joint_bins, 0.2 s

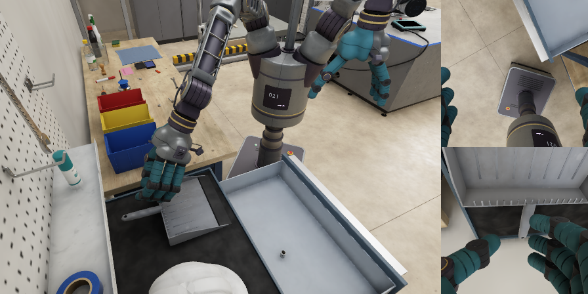R joints -12 65 -21 57 -38 35 -16, 1060 -261 1079, 50 -32 -80, 66 74 12, 46, tips 0 -39 232, 37 36 234, 0 36 234, -37 36 234. L joints -20 8 -22 115 -20 58 116, 539 291 1266, 0 0 -100, 29 -96 0, 202, tips 0 120 232, 37 -117 234, 0 -117 234, -37 -117 234. Torso joints 222. Camera 1485 151 1741, -70 -26 -66, -35 94 0

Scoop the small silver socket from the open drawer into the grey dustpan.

125 146 115 107 121 131 139 59 128 128 128 128 128 128 128 128 128 128 128 128 128 128 128 128 128 128 128 255 128 128 128 128 128 128 128 128 128 128 128 128 128
